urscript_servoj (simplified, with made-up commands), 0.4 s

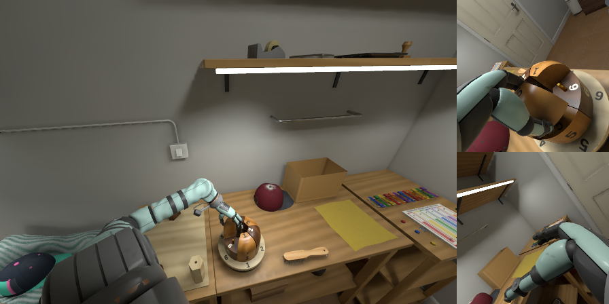R joints -33 25 9 127 120 -29 11, 319 -273 1076, 49 87 -2, 87 -49 6, 81, tips 13 -10 103, 18 89 104, 3 90 105. L joints -5 54 2 101 114 -80 -39, 353 371 953, 6 -10 -99, -48 87 -11, 50, tips 13 -8 105, 17 -70 105, 3 -71 105. Torso joints 380. Base. Head 46 28. Camera 62 67 1539, 60 64 -48, 72 -69 -1
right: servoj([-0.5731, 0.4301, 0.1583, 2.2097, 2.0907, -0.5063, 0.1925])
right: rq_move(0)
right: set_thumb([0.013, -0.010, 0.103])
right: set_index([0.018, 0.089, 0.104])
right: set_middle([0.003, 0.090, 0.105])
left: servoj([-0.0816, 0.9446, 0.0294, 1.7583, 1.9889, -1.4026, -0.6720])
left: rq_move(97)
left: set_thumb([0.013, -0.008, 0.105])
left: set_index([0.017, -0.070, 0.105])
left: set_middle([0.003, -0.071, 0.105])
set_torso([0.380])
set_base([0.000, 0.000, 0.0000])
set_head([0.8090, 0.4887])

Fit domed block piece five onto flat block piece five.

left: servoj([-0.0695, 0.9458, 0.0117, 1.7467, 1.9776, -1.4031, -0.6539])
left: rq_move(143)
left: set_thumb([0.014, -0.031, 0.101])
left: set_index([0.017, -0.056, 0.103])
left: set_middle([0.004, -0.063, 0.104])
set_head([0.8077, 0.4885])
